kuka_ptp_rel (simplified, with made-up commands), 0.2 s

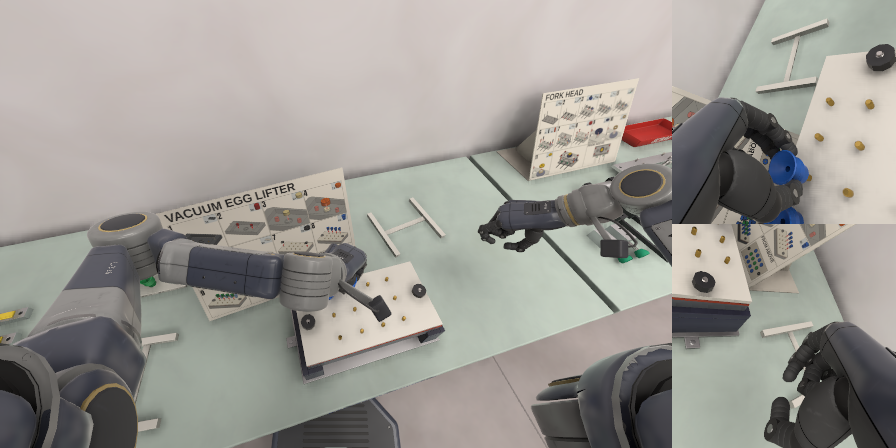R joints 85 75 -82 89 108 -79 -65, 421 -363 193, 1 0 -100, 42 91 1, 7, tips 17 30 107, 18 63 108, 7 43 74, -10 40 66, -21 39 59. L joints 21 67 -99 122 30 -83 72, 351 -31 153, 1 0 -100, -87 49 -1, 20, tips 14 -29 124, 24 -64 125, 6 -64 125, -10 -43 56, -22 -42 51. Torso joints 670. Base. Head 0 52. Camera 108 -2 674, 61 0 -79, 0 -100 0

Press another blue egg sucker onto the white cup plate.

R: PTP_REL {A1 -0.02, A2 -0.02, A3 0.00, A4 -0.11, A5 0.02, A6 -0.03, A7 -0.09}
L: PTP_REL {A1 0.45, A2 -0.31, A3 -0.60, A4 0.12, A5 -0.83, A6 0.45, A7 0.11}
L: GRIP(5.8)
